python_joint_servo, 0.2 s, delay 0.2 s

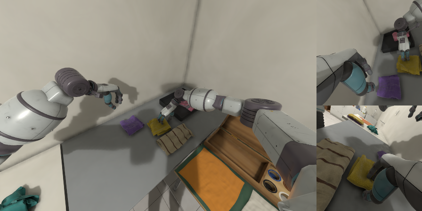R joints 81 40 -88 71 123 -65 -91, 701 -171 830, -3 10 -99, -27 96 10, 42, tips 22 27 153, 30 89 155, 6 90 155. L joints 64 49 -42 121 55 -76 25, 659 148 1107, 8 -4 -100, -86 50 -9, 24, tips 21 -36 153, 30 -81 155, 6 -81 154. Torso joints 531. Base. Head -10 42. Camera 157 -15 1515, 73 -13 -67, -17 -98 0
right.servo_j([1.415, 0.699, -1.533, 1.235, 2.139, -1.142, -1.590])
right.gripper.move(0.042)
right.move_thumb(0.022, 0.027, 0.153)
right.move_index(0.030, 0.089, 0.155)
right.move_middle(0.006, 0.090, 0.155)
left.servo_j([1.110, 0.850, -0.733, 2.104, 0.960, -1.329, 0.431])
left.gripper.move(0.024)
left.move_thumb(0.021, -0.036, 0.153)
left.move_index(0.030, -0.081, 0.155)
left.move_middle(0.006, -0.081, 0.154)
torso.move(0.531)
base.move(0.000, 0.000, 0.000)
head.move(-0.175, 0.734)

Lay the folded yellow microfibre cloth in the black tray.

right.servo_j([1.404, 0.692, -1.530, 1.224, 2.136, -1.138, -1.598])
right.move_middle(0.006, 0.090, 0.154)
left.servo_j([1.111, 0.850, -0.734, 2.103, 0.960, -1.329, 0.430])
left.move_thumb(0.022, -0.035, 0.153)
left.move_index(0.030, -0.080, 0.155)
left.move_middle(0.006, -0.080, 0.154)
head.move(-0.176, 0.735)
